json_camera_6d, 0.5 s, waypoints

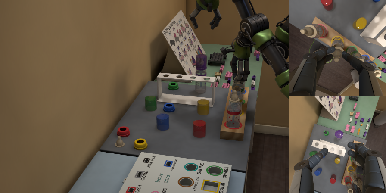R 245 -295 1649, 0 64 77, 99 -8 6, 50, tips 0 -34 146, 12 33 147, -12 33 147. L 355 -72 1541, -3 90 43, -22 -43 88, 17, tips 0 17 145, 12 -14 146, -12 -18 147. Base. Camera 831, -5 -89 -45
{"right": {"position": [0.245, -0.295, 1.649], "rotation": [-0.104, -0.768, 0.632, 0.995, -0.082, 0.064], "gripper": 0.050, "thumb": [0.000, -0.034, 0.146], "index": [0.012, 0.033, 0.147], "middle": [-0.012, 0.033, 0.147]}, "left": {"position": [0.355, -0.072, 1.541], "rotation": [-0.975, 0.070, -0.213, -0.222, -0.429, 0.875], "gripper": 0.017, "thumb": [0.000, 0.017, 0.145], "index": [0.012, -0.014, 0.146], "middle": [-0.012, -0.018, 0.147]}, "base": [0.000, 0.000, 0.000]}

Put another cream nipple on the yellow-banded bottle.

{"right": {"position": [0.245, -0.294, 1.648], "rotation": [-0.104, -0.768, 0.631, 0.995, -0.083, 0.064], "gripper": 0.050, "thumb": [0.000, -0.034, 0.146], "index": [0.012, 0.033, 0.147], "middle": [-0.012, 0.033, 0.147]}, "left": {"position": [0.356, -0.061, 1.549], "rotation": [-0.974, 0.079, -0.214, -0.228, -0.383, 0.895], "gripper": 0.001, "thumb": [0.000, 0.012, 0.144], "index": [0.012, -0.011, 0.145], "middle": [-0.012, -0.010, 0.144]}, "base": [0.000, 0.000, 0.000]}
